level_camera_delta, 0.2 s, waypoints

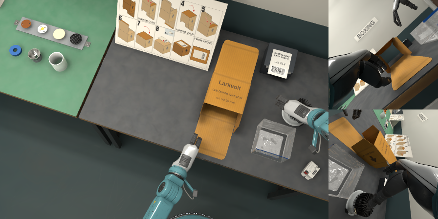R 442 1105 365, 23 93 29, -78 0 63, 96, tips 15 -9 124, 21 103 125, 4 103 125. L 112 1231 279, 27 74 61, -31 67 -68, 26, tips 15 -26 124, 21 -67 125, 4 -67 125. Base. Camera 2102, 0 95 32, 100 0 0

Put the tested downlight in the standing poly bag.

R499500500t500500500i500500500m500500500 L499500500500500500499t500500500i500499500m500501500 B499449520
